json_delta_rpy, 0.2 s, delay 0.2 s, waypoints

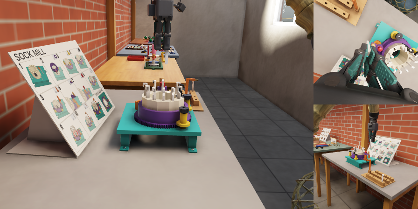R 673 -198 266, -1 0 -100, -22 97 0, 5. Base. Camera 657 751 346, 3 -95 -30, -100 -4 3

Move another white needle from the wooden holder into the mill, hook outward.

{"arm": {"position": {"x": 33.3, "y": 88.2, "z": 2.0}, "rotation": {"roll": 0.3, "pitch": 0.2, "yaw": -26.2}, "grip": 0.00}, "base": {"forward": -0.2, "left": 0.0, "turn_left": 0.0}}
